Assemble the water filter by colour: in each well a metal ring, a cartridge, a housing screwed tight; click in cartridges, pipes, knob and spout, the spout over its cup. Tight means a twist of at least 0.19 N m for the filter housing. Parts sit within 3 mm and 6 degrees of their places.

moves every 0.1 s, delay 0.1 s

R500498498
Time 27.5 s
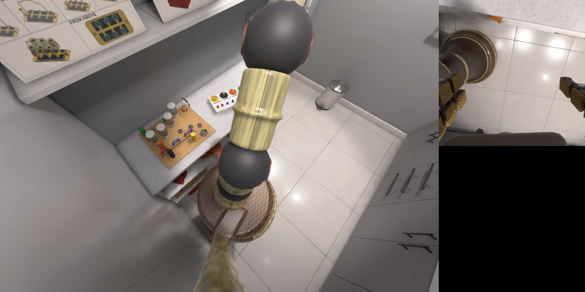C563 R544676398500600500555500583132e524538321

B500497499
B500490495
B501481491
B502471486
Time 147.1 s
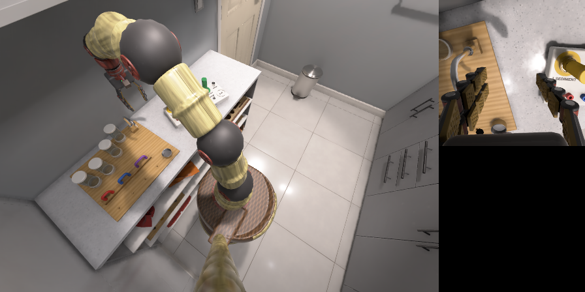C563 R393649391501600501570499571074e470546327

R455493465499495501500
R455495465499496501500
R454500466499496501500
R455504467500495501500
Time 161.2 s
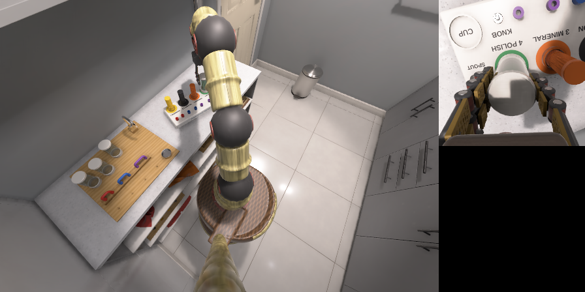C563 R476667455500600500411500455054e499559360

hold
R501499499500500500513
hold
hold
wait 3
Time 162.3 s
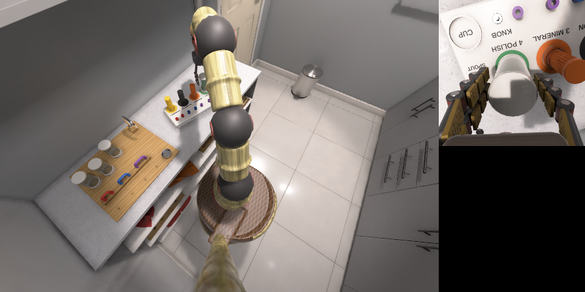C563 R476667455500600500411500455067e499559360

R499467499500475500500
R500480499500458500500
R501496498500446500500
R500500499500443500500
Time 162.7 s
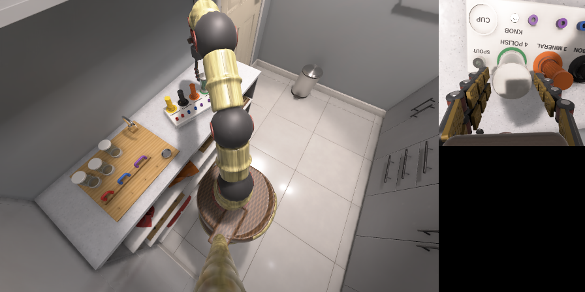C563 R475658455500600500439500421067e499556358

R500499499500443500500
R500498498500443500500
R501498498500442500500
R501498498500442500500
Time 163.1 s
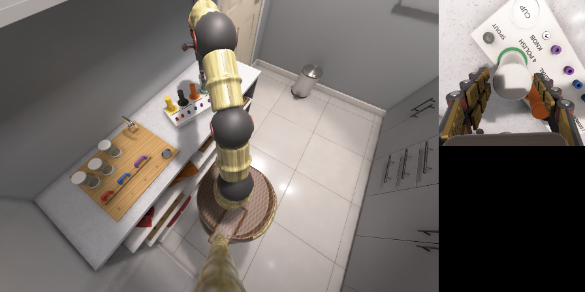C563 R475659455500600500517500401067e499556358

R501498499500442500500
R500498499500443500500
R500498499500443500500
R500498498500443500500
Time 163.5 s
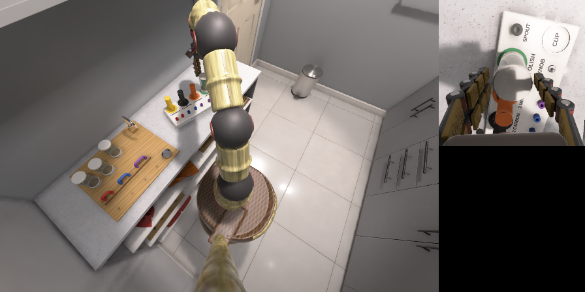C563 R475659455500600500584500446067e499556358

R500498498500442500500
R500498498500442500500
R501498499500443500500
R501498499500443500500
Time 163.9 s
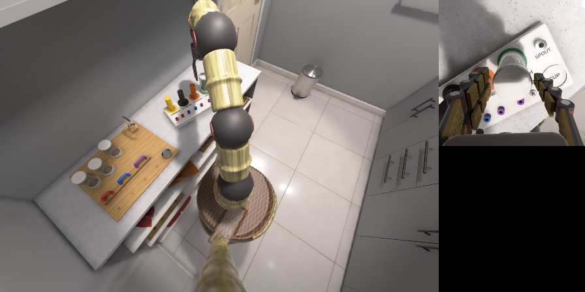C563 R475659455500600500597500525067e499556358

R501498499500443500500
R500498498500442500500
R500498498500442500500
R500498498500443500500
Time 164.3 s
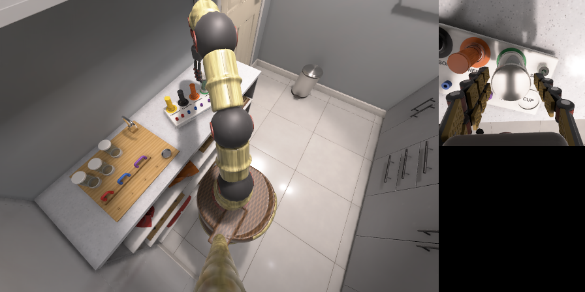C563 R475659455500600500547500588067e499556358

R500498499500443501500
R500498499500442501500
R501498498501453500484
R501498498501471500500
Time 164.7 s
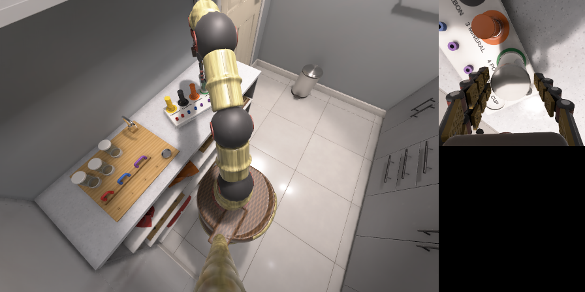C563 R475659455500600500467500595067e499556358

R500498498500487500500
hold
hold
hold
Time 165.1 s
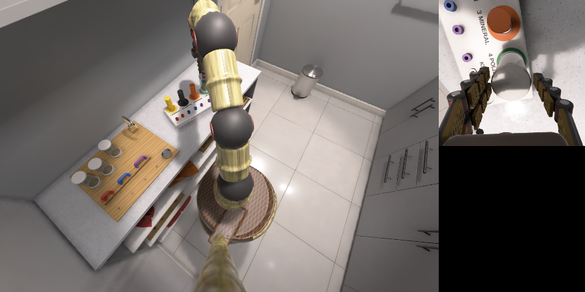C563 R475659455500600500451500587063e499556358

R500498498501504500500
R500499499501512500500
R500500500501525500500
R500500500501542500493
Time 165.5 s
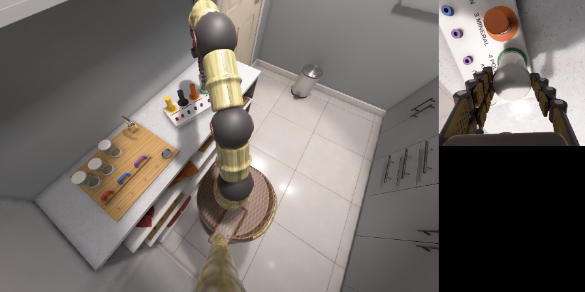C563 R475659455500600500461500592056e499556358

R500500500501553500504
R500500500501557500500
R500500500501558500500
R500500500501558500500
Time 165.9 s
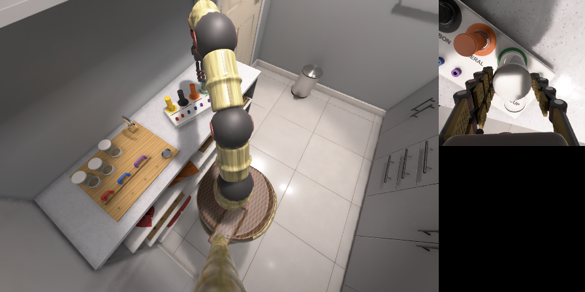C563 R475659455500600500533500594056e499556359

R500499500501558500500
R500499500500558500500
R500499500500558500500
R500499500500558500500
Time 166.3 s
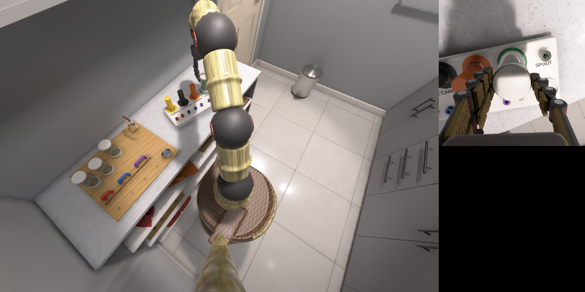C563 R475659455500600500592501540056e499556359

R500499500500558500500
R500499500500558499500
R500499500500558499500
R500499500500558499500
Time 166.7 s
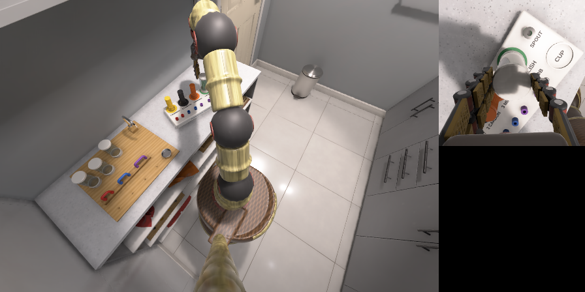C563 R475659455499600500591501460056e499556359

R500499500500558499500
R500499500500558499500
R500498500500557499500
R500498500500557500500
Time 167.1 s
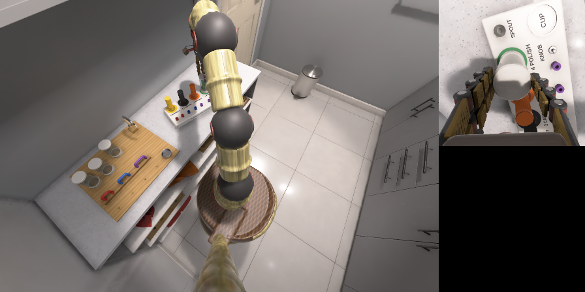C563 R475659456499600500533501405056e499556358

R500498499499558500500
R500498499499558500500
R500498499499558500500
R500498499499558500500
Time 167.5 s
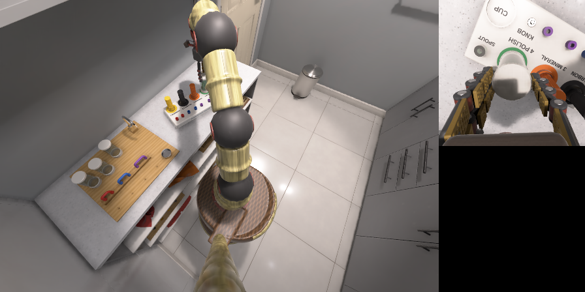C563 R475659455500600501454501411056e499556358

R500498499499549500511
R500498499499532500500
R500498499500517500500
R500498499500507501500
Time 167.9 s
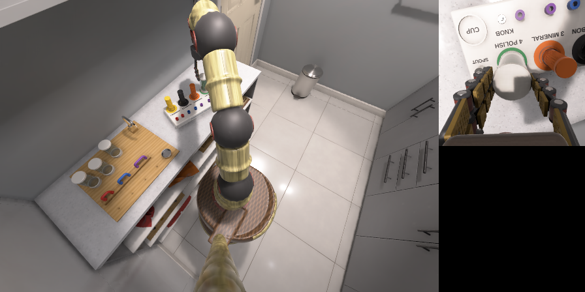C563 R475659455500600501412500452057e499556358

hold
hold
hold
hold
hold
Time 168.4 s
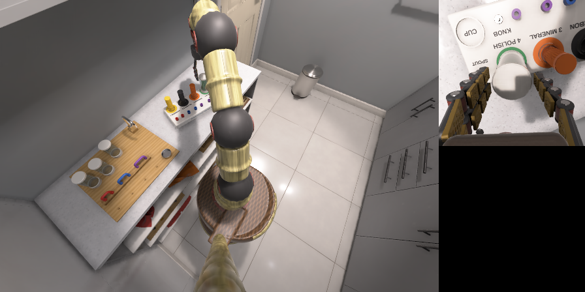C563 R475659455499600500411500455067e499556358

R500498499500492500500
R500498499500482500500
R500498499500466500500
R501498498500452500500
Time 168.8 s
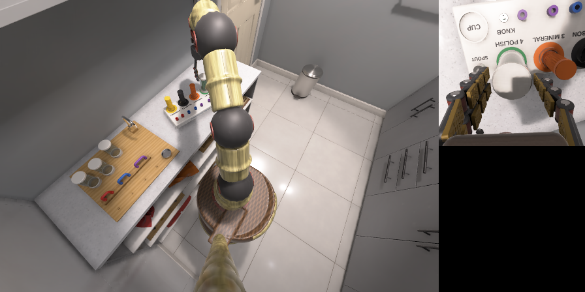C563 R475659455499600500420500441067e499556358

R501498498500444500500
R501498498500442500500
R500498499501442500500
R500498499501443500500
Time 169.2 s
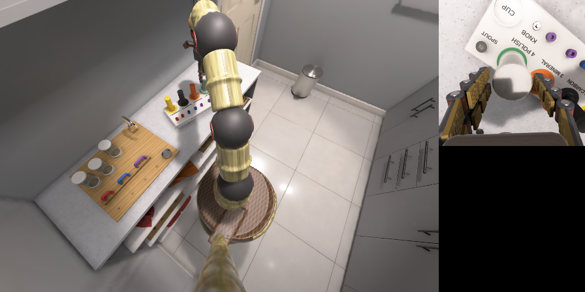C563 R476659455500600500486500401067e499556358

R500497498500443500500
R500498498500442500500
R500498499500442500500
R501498498500443500500
